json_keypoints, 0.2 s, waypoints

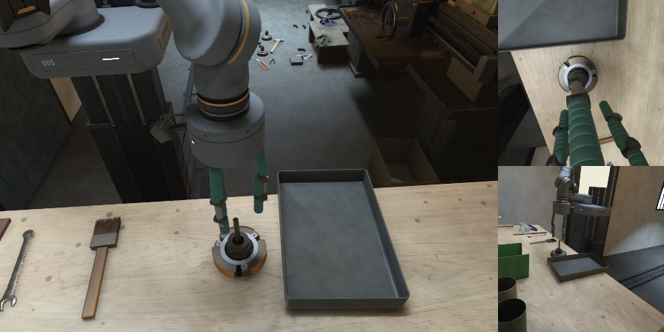R 470 352 141, -1 -1 -100, 83 56 -2, 62. Camera 828 383 568, -73 -1 -68, 4 100 -5
{"arm": {"points": [471.6, 353.5, 260.7, 436.2, 329.1, 141.4, 504.2, 375.1, 140.0]}}

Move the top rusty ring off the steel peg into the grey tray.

{"arm": {"points": [470.1, 352.7, 256.7, 435.4, 329.0, 137.0, 503.4, 375.1, 136.4]}}
